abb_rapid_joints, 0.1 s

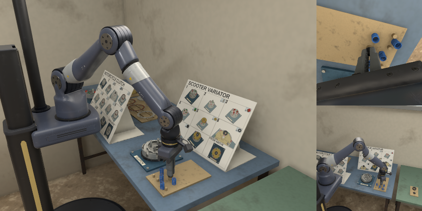R joints 65 63 69 0 47 -4, 289 -489 43, 0 0 -100, -87 -50 0, 7. Torso joints 574. Base. Camera -159 -1182 639, 47 80 -37, 86 -51 -2
MoveAbsJ [64.8,63.5,69.4,-0.2,46.9,-4.4], vmax, fine, tool0;
g_MoveTo 6.8;
Set_torso [573.5];
Set_base [0.0,0.0,0.0];

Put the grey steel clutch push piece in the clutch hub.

MoveAbsJ [64.7,59.9,70.2,-0.1,49.7,-4.9], vmax, fine, tool0;
g_MoveTo 0.1;
Set_base [0.0,0.1,0.0];
